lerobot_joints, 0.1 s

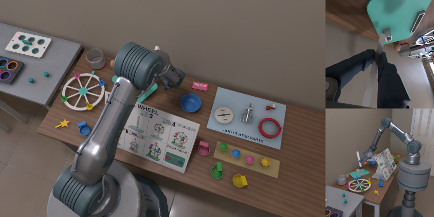R joints 11 52 102 89 47 -119, 668 64 133, 41 67 -62, -60 71 36, 13. Torso joints 248. Base. Camera 41 -287 1161, 39 19 -90, 37 -93 -3
{"j1.pos": 10.7, "j2.pos": 52.3, "j3.pos": 102.1, "j4.pos": 88.6, "j5.pos": 46.9, "j6.pos": -118.9, "grip.pos": 14, "t1.pos": 247.9, "forward.pos": 0.0, "left.pos": 0.0, "turn_left.pos": 0.0}

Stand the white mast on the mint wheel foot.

{"j1.pos": 10.1, "j2.pos": 52.8, "j3.pos": 101.9, "j4.pos": 88.5, "j5.pos": 48.7, "j6.pos": -128.7, "grip.pos": 0, "t1.pos": 247.9, "forward.pos": 0.1, "left.pos": 0.1, "turn_left.pos": 0.0}
